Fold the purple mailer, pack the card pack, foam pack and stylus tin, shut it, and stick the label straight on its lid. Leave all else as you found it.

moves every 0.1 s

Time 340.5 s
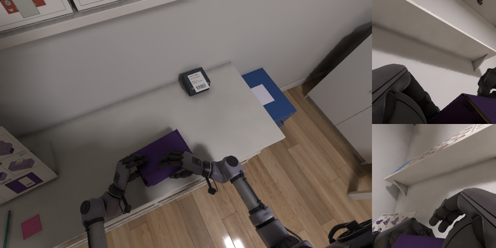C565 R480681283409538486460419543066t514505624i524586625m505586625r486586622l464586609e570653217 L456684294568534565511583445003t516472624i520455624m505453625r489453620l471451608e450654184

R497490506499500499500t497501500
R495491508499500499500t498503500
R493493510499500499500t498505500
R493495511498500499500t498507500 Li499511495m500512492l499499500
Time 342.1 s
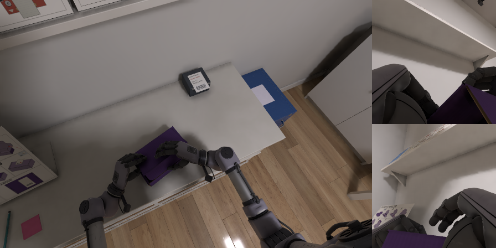C565 R477678291413545479451427547069t513502624i524586625m505586625r486586622l464586609e566654223 L455683295568533565512583445002t517469623i521451625m505452625r489453620l471448609e449654184

R508493493499493504500t506525498
R508489492498495503500t504523498 Lt503470487i499517493l500501500
R509485490498497501500
R514482492498498501500t501517498
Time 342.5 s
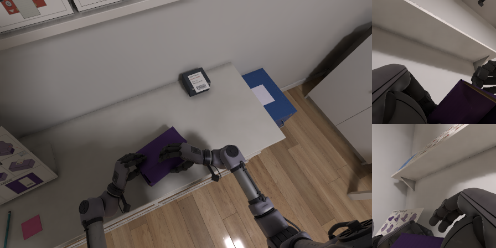C565 R481675287415544472448427544059t519512624i524586625m505586625r486586622l464586609e571654223 L455682295568533565512583446002t517468623i521450625m505451626r489453620l471448609e449654184

R520481496498499500500 Lt502472487i498519491m500515491r500502499l500501500
R528481505497500499500t497512499
R533484514497500499500t496507499
R537489522497500498500t497489501 Lt502469486i499515493m500514492r500501499l500502500
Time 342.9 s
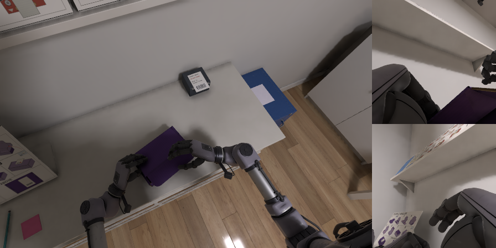C565 R493667289416544469447429546045t517526623i524586625m505586625r486586622l464586609e586651226 L456684294568533565512583445003t517470624i520452625m505452625r489453620l471448609e450654184

R537492528496500498500t498484501
R536494530496500498500t498485501
R536494531497500498500
R534495529497500498500 Lr500501500l500502499
